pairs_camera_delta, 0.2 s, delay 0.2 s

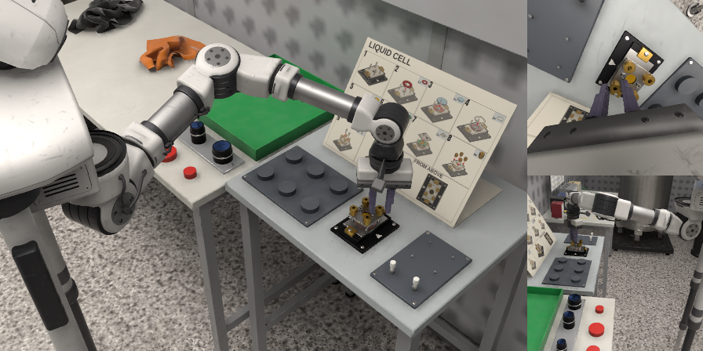R 255 68 1354, 4 76 64, -100 -2 8, 23. Base. Camera 1006, -4 -76 -64

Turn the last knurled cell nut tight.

rotation rx=-0.3 ry=-5.7 rz=-4.8 grip=-14 | base forward=+0 left=+0 turn_left=+0.0
